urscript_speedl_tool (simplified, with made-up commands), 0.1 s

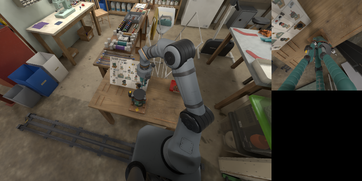R 60 664 484, 1 100 -1, 99 -1 -14, 15. Base. Head 15 57. Camera 915, 0 84 54, 100 0 0

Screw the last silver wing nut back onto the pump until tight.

speedl(in_tool([-0.001, -0.021, 0.073, 0.00, 0.00, 0.00]), a=5)
rq_move(254)
set_base([0.000, 0.000, 0.00])
set_head([0.00, 0.00])
